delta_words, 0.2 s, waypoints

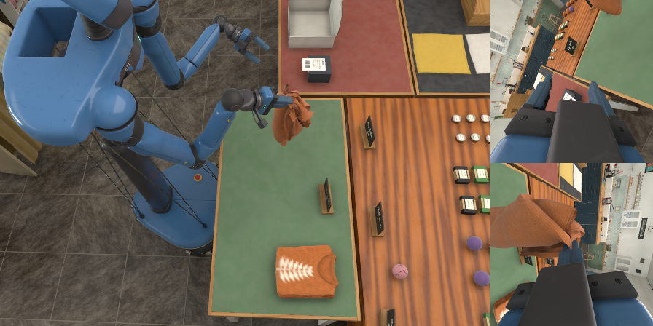R 96 1181 799, 84 47 26, 44 -88 16, 5. L 10 1393 1197, 80 39 -46, -52 83 -19, 71. Base. Camera 1699, -4 90 43, 100 5 0

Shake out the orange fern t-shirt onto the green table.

R left 4 up 52 away 2 tipaway 1 ccw 1 tipright 4 close 3 L right 5 up 12 near 27 tipaway 1 cw 11 tipright 8 open 10 B500501500
